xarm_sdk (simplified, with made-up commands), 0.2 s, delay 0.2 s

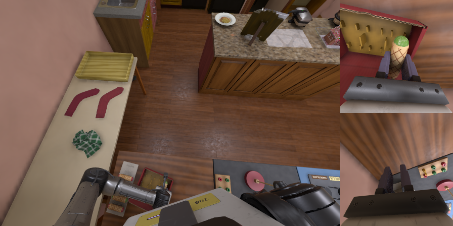R -138 -40 1106, 2 3 -100, 81 -59 0, 20. L 33 79 958, 0 0 -100, -59 -81 0, 28. Base. Camera 214 -15 1805, 35 -10 -93, -26 -96 0
right.set_servo_cartesian([-138.0, -40.5, 1106.5, -179.9, -2.1, 54.2])
right.set_gripper_position(177)
left.set_servo_cartesian([33.0, 78.8, 958.1, -179.9, 0.0, -36.1])
left.set_gripper_position(255)
base.move(0.0, 0.0, 0.0)

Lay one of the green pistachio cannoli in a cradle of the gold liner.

right.set_servo_cartesian([-138.1, -40.6, 1106.5, -179.9, -2.1, 54.2])
left.set_servo_cartesian([32.8, 79.0, 912.4, -179.8, 0.0, -35.6])
left.set_gripper_position(248)
base.move(-0.1, -0.1, 0.0)
